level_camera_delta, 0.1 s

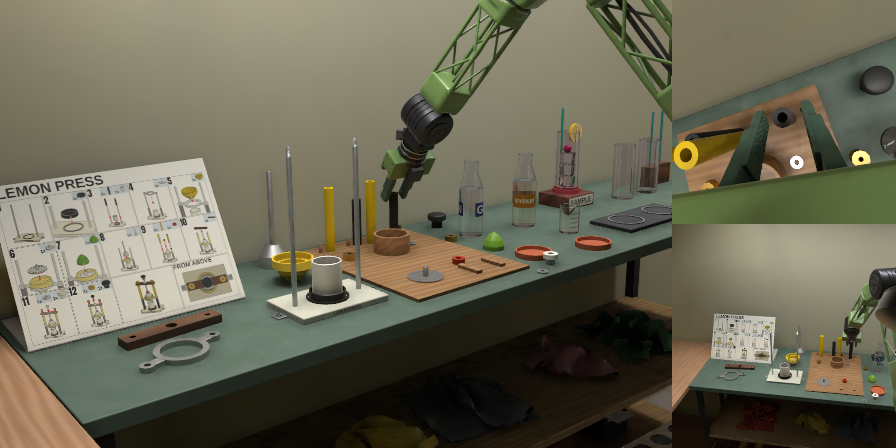R 122 433 1875, -28 82 50, 87 0 50, 40. Base. Camera 536, -1 25 97, 100 3 0

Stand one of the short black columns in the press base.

R500518500 B500500500
